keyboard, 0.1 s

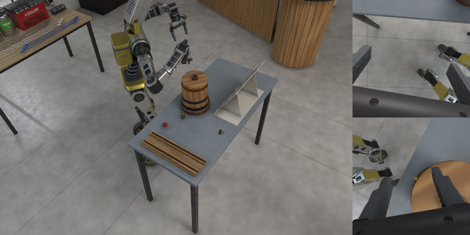R -17 1155 1584, -2 87 50, 100 -1 4, 58. L -32 1158 1920, 24 94 -24, -72 0 -70, 110. Base. Camera 1499, -4 73 69, 100 6 0

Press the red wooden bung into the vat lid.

B 1 0 -3.1
